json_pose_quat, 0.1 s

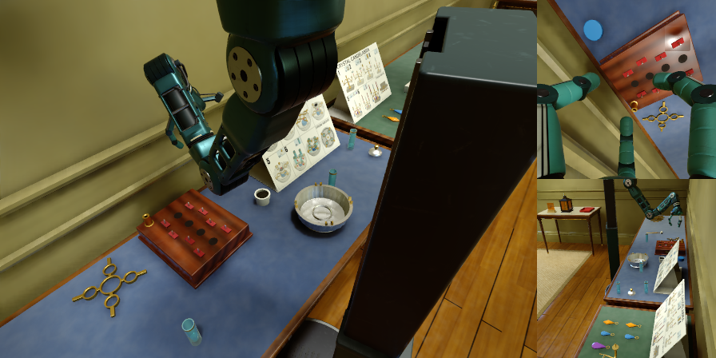R 469 -225 311, 0 0 -100, -27 96 0, 70, tips 0 -44 152, 37 22 152, -37 22 152. Base. Camera -72 323 788, 36 -66 -66, -89 -45 -4
{"arm": {"position": [0.469, -0.225, 0.311], "rotation": [0.001, -0.137, 0.991, 0.000], "gripper": 0.070, "thumb": [0.000, -0.044, 0.152], "index": [0.037, 0.022, 0.152], "middle": [-0.037, 0.022, 0.152]}, "base": [0.000, 0.000, 0.000]}

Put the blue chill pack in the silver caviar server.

{"arm": {"position": [0.468, -0.225, 0.287], "thumb": [0.000, -0.043, 0.152], "index": [0.037, 0.021, 0.153], "middle": [-0.037, 0.022, 0.153]}}
